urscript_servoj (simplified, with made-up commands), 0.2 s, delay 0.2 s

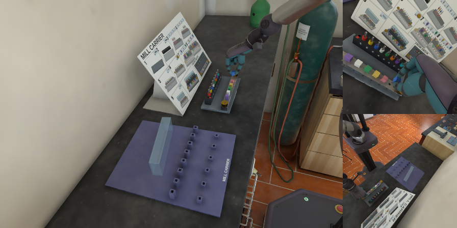R joints 73 53 43 99 -16 12 -38, 518 -282 81, 2 0 -100, 100 4 2, 0, tips 15 37 125, 17 58 126, 7 45 63, -10 42 56, -22 42 51. Torso joints 749. Base. Camera 339 593 673, 38 -63 -68, -90 -41 -13
servoj([1.2749, 0.9277, 0.7565, 1.7276, -0.2855, 0.2067, -0.6693])
rq_move(255)
set_thumb([0.015, 0.037, 0.125])
set_index([0.017, 0.058, 0.126])
set_middle([0.007, 0.045, 0.063])
set_ring([-0.010, 0.042, 0.056])
set_little([-0.022, 0.042, 0.051])
set_torso([0.749])
set_base([0.000, 0.000, 0.0000])

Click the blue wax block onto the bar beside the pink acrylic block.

servoj([1.2670, 0.9512, 0.7406, 1.7188, -0.2888, 0.1887, -0.6774])
set_thumb([0.018, 0.054, 0.119])
set_index([0.019, 0.043, 0.120])
set_ring([-0.011, 0.042, 0.056])
set_little([-0.021, 0.041, 0.051])
set_base([0.000, 0.000, 0.0001])
